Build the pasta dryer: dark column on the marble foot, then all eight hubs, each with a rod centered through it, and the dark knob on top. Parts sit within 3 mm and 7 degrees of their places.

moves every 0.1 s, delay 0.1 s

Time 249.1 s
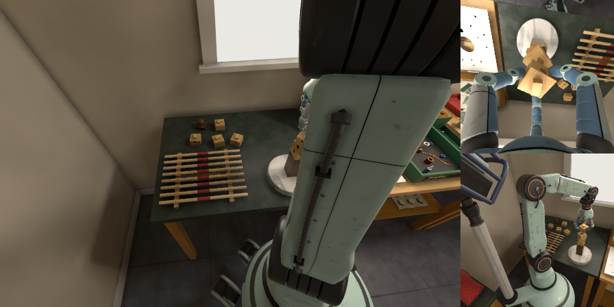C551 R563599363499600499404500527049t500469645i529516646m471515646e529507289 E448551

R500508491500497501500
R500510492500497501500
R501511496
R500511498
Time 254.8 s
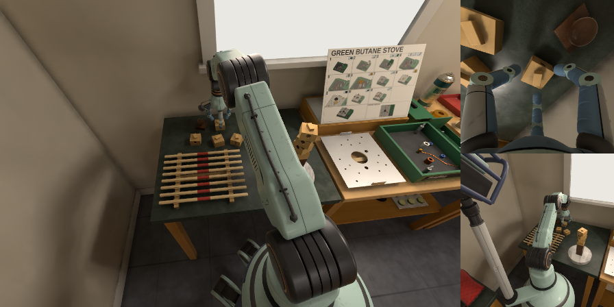C551 R491660431499600499485501599062t500461647i534520647m466520647e511562354 E448551

R500511499t500501499i498498499m502499499
R500505500t500505499i494496498m506496498
Rt500507498i491495497m509495497
hold
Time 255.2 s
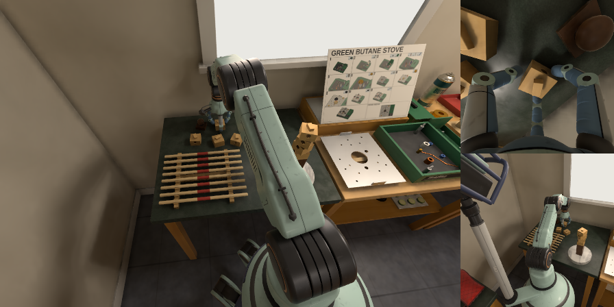C551 R491664431499600499484501599053t500465646i530517646m470517646e511564355 E448551

Rm509496498
hold
hold
Ri492497498
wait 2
R501493499m508497498
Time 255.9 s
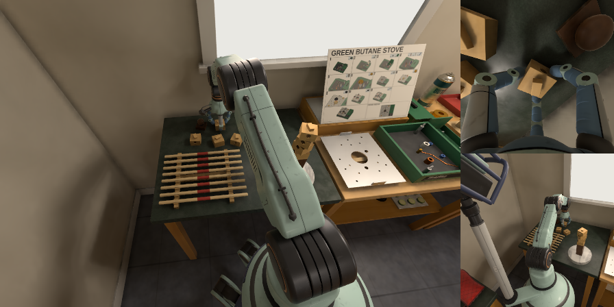C551 R491663431499600499485500599048t500469645i529515646m471515646e511564355 E448551

R504485496500498500500
R511477489500493500500
R519473482500488499500
R525468476500485499500
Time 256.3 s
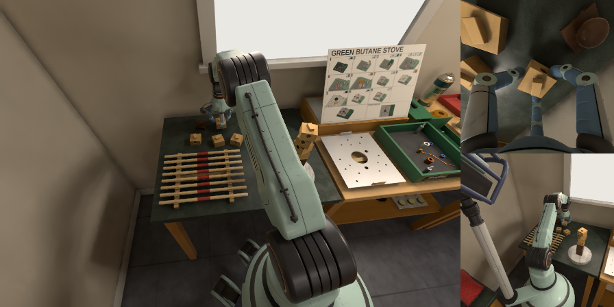C551 R494658428499600500480500598048t500469645i529515646m471515646e512557352 E448551

R528465472499483500500i491497498
R529464471499481500500
R531464471499481499500
R531464471499481499500
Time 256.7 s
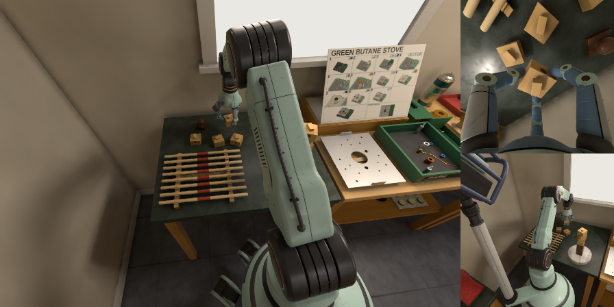C551 R505643417499600500456500590048t500469645i529515646m471515646e517539342 E448551

R530465471499481500500m509497498
R529465471499482500500
R529464471499482499500
R530464471499481499500
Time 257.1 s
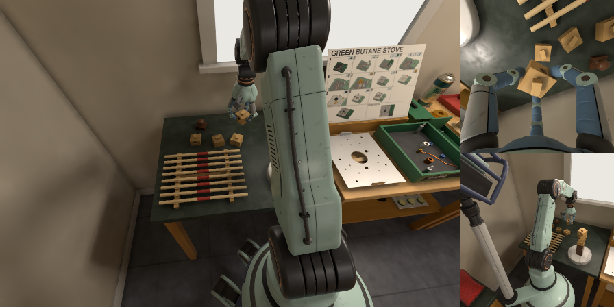C551 R518628405499600500433499574048t500469645i529515646m471515646e523525328 E448551

R530465472499481499500
R530464471500481499500
R530464471500481499500
R530464471499482499500m509497497
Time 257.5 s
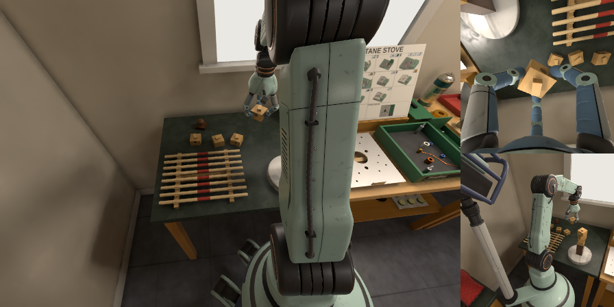C551 R531612392499600500414499552048t500469645i529515646m471515646e527514312 E448551

R530465472499482500500
R530465472499481500500i491498498
R530466472499481499500
R530471472499481499500
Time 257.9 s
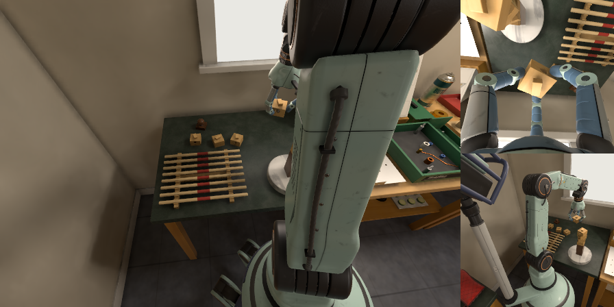C551 R544597379499600501403498526048t500469645i529515646m471515646e529509298 E448551

R529479472499482499500
R527492475499484499500
R523502478499486499500
R517506484499489499500m509498498
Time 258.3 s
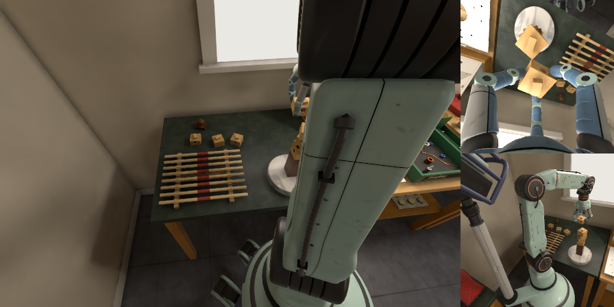C551 R557588367499600500400499499048t500469645i529516646m471515646e528506288 E448551

R510506490499493499500
R505504495
Rt500503500
Rm509497497
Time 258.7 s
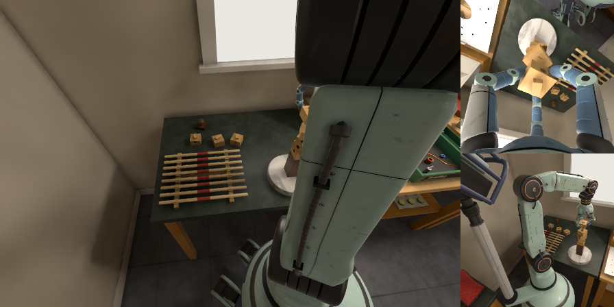C551 R562591362499600499401499488048t500469645i529516646m471516646e528506286 E448551

hold
hold
hold
hold
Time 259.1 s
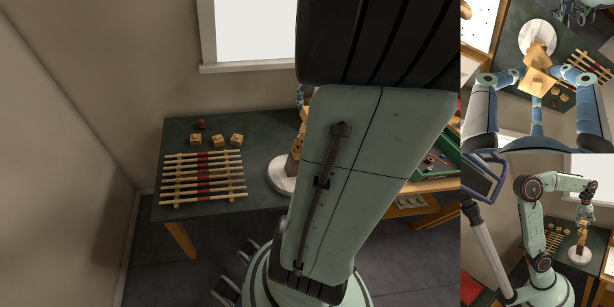C551 R562591362500600499401500488048t500469646i529516646m471516646e528506286 E448551

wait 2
R502503495500499499500
R504507491499499499500
R503510492499499499500m509498498
R502512496
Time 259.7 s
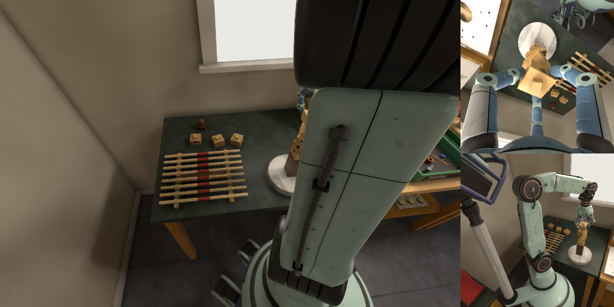C551 R563593360501600499401501487048t500469646i529516646m471516646e528506285 E448551

R501512499
R500509500
R500505500
hold
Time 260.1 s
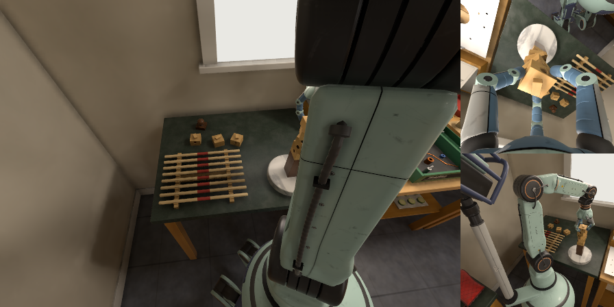C551 R563597359501600498401501486048t500469646i529516646m471516646e528506286 E448551

hold
R500501500t500501500i495499499m505499499
Rt500499500i500499500m501500500
Rt500498500i502501500m498501500
Rt500498500
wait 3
Ri499500500
hold
hold
R500492500t500495500i503502500m497503500
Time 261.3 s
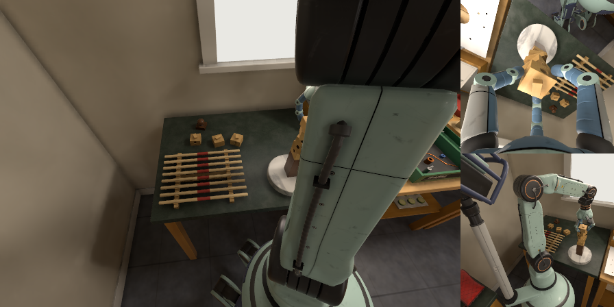C551 R563598359501600498401501487052t500467646i531517646m469517646e528506286 E448551

R499483500t500494500
R499475500i503502500
R498470501i501502500
R492475504
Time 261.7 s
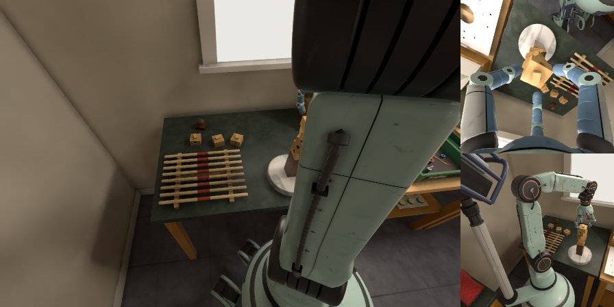C551 R563589359501600498401501486061t500462646i533518646m467520646e527506284 E448551

R483485509
R470494515499501500500
R461501519
R456509521500501501500
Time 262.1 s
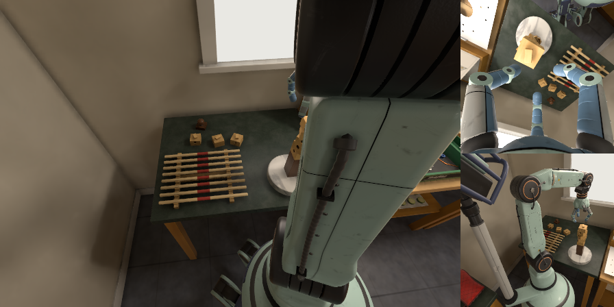C551 R553583364502600497401502487061t500461646i533520646m466520646e527506283 E448551

R455516522501501501500
R457524521501501501500
R460531519501501501500
R461534518501502502500
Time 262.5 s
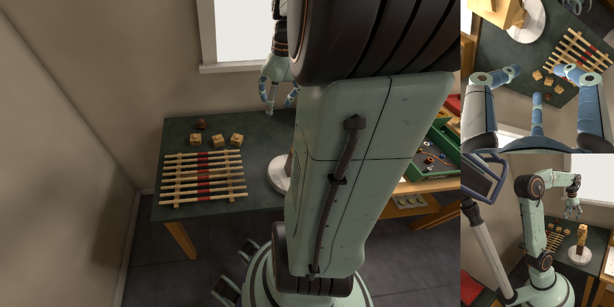C551 R534591373502600498401502489062t500461646i533520646m466520646e527507289 E448551

R462535518
R463535518501501501500
R462535518501501501500
R462535519
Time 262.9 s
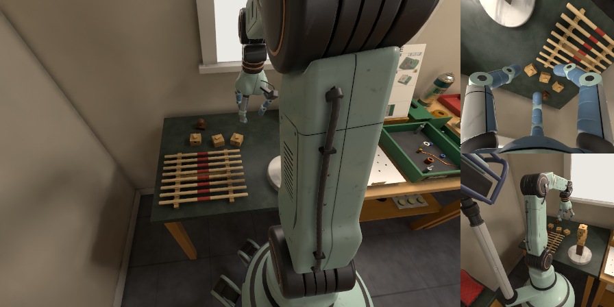C551 R518606381501600498400501491062t500461646i533520646m466520646e525510300 E448551

R462535519500501501500
R462535518501502501500
R462536518
R462536518501501501500
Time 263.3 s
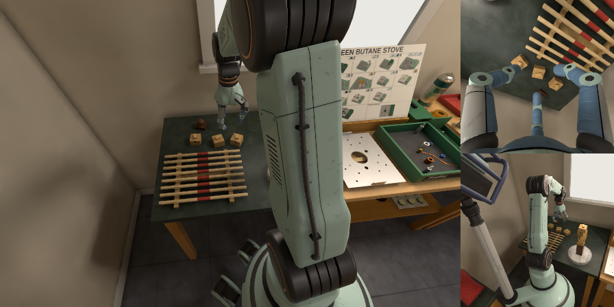C551 R501621389501600498400501493062t500461646i533520646m466520646e519517314 E448551

R462535518501501501500
R463535518501501501500
R462536518501501501500
R462536519501502501500
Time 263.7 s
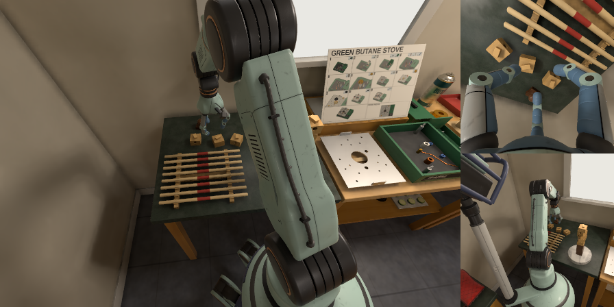C551 R484636396501600499400501494062t500461646i533520646m466520646e511527326 E448551

R463535519
R467531516
R471527514501501501500
R479520510
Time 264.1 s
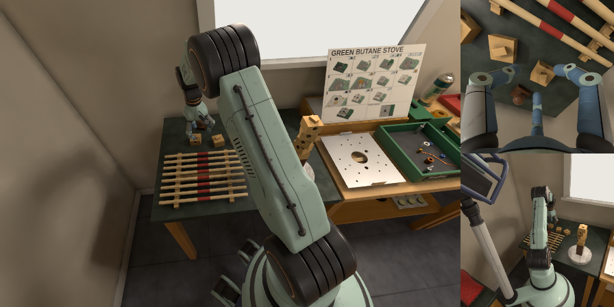C551 R467651404501600499400501496062t500461646i533520646m466520646e500544338 E448551

R488513506
R495506503
hold
hold
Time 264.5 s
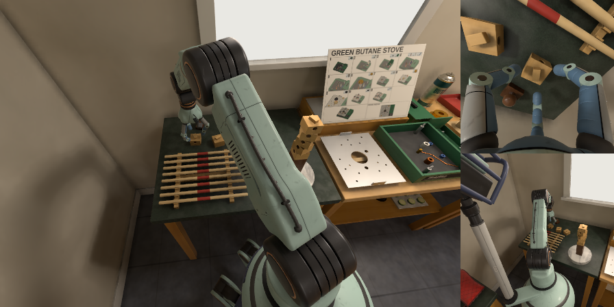C551 R464655406500600500400500497062t500461646i533520646m466520646e498548340 E448551

hold
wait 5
R501505500
R501510500
R501515500
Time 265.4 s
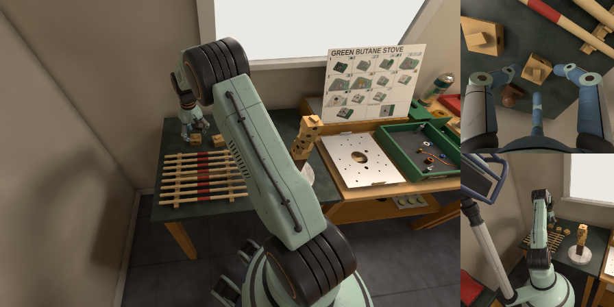C551 R464656406500600500400500497062t500461646i533520646m466520646e498548340 E448551

R501517500t500504500i496497500m504498500
R500514500
R500510500t500504500m504497500
R500505500i498499500
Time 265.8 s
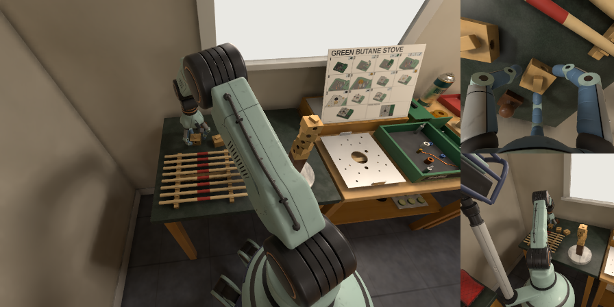C551 R465662406500600500400500497056t500464646i531518646m469518646e497551342 E448551

Rt500504499i494497498m506496498
Rt500505499i492496498m508496498
Ri493497498m506497498
Rt500504499i492496498m508497498
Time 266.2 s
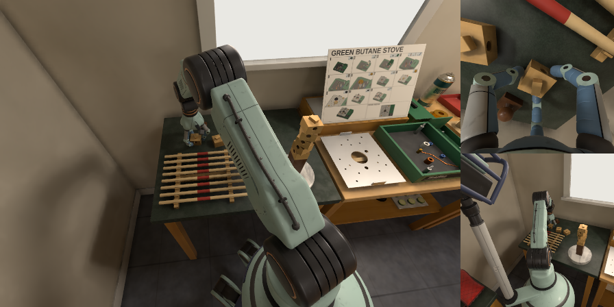C551 R465663406500600500400500497049t500468646i529516646m471515646e497552342 E448551

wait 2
R501493499i492497498
R504485498500499500500
R513478494500498500500i491497498
R523474489499497500500
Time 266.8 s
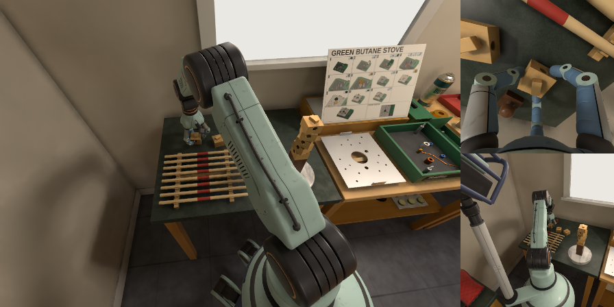C551 R465660406500600500400500496048t500469646i529515646m471515646e498550341 E448551

R530469486499496500500
R535466484500495500500
R536465483500495500500m508497498
R537464483500495500500
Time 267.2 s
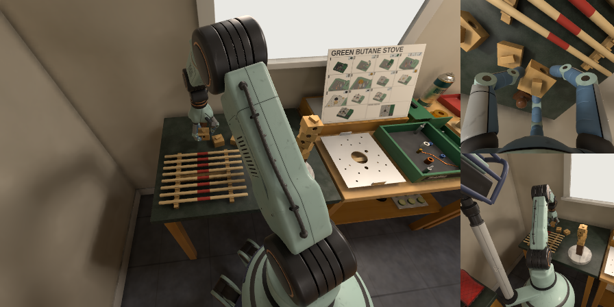C551 R478648400499600500400499490048t500469646i529515646m471515646e505536334 E448551

R537465483499495499500
R537465483499495499500i491498498
R536465483499495499500
R537464483499495499500
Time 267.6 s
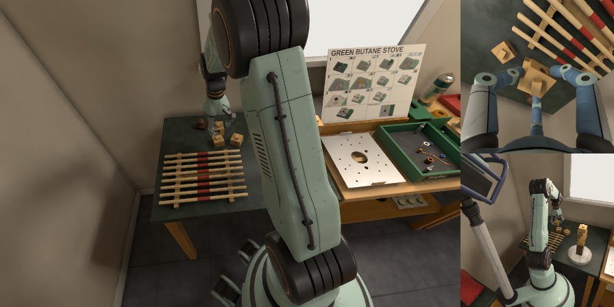C551 R494632393499600500402499483048t500469646i529515646m471515646e514523322 E448551

R537465483500495499500
R536465483500495499500i492497498
R536464483499495499500m509498498
R537464483499495499500
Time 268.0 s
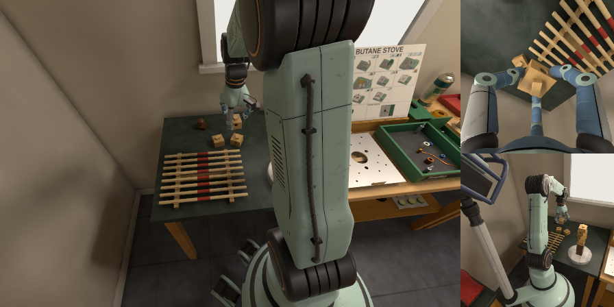C551 R509617385499600500403499475048t500469645i528516646m471515646e522514309 E448551

R537465483499495499500
R536466483499495500500
R536465484499495500500
R537465484499495499500
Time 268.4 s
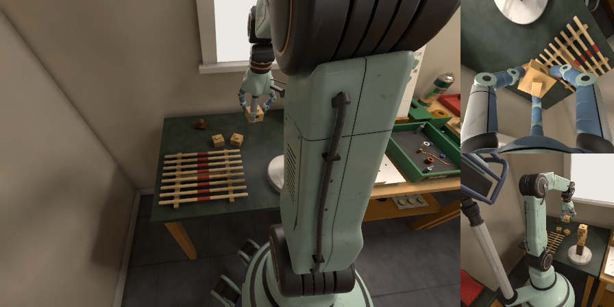C551 R525601378499600500405499468048t500469645i529516646m471515646e526509296 E448551

R537464484500495499500
R537465483500495499500
R537471483499495499500
R538477483499495499500
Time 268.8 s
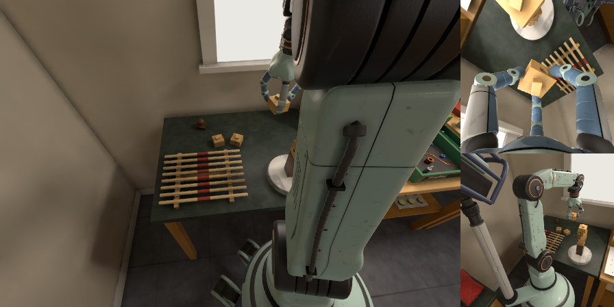C551 R541586370498600500408499461048t500469645i529516646m471515646e527506286 E448551

R537489484499494499500i491497497
R534501485499494499500
R525506489500495499500
R515506493500497499500
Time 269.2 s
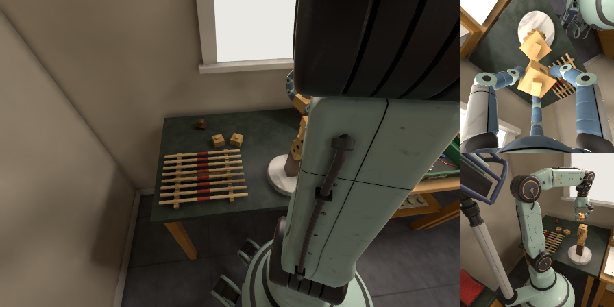C551 R558582363498600500412498453048t500469645i529515646m471515646e527506283 E448551

R506504497
hold
Ri491498498
hold
